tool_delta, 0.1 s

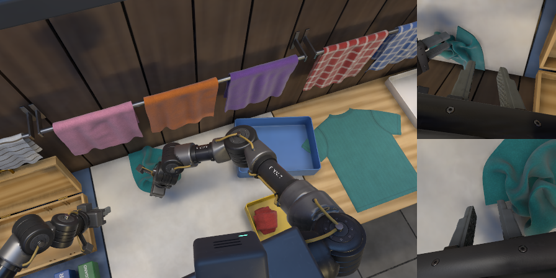R -208 1201 338, -34 94 3, 13 1 99, 32. L -360 1069 219, 19 88 44, -98 22 -1, 33. Camera 1284, 0 91 42, 100 0 0

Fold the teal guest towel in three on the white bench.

R501499520498500505500 L495507504494504495500
